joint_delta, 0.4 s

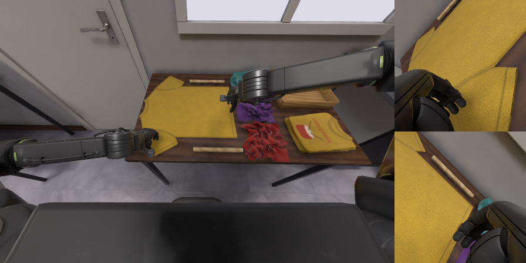R joints 116 42 -126 124 -125 60 -87, 494 -135 910, 0 0 -100, 100 2 0, 32, tips 13 18 104, 18 62 105, 3 62 105, -10 63 102, -23 64 92. L joints 66 69 -98 142 23 -67 77, 377 188 803, -1 0 -100, -98 18 1, 40, tips 12 -13 104, 18 -66 105, 3 -66 105, -10 -67 102, -23 -68 92. Torso joints 655. Base. Head 0 58. Camera 122 1 1310, 53 0 -85, 0 -100 0

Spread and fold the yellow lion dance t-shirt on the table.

R364558488546317524562501t500499500i500500500m500500500r500500500l500501500 L492498496497484503506501t500500500i500500500m500500500r500500500l500500500 B500500500 E500500
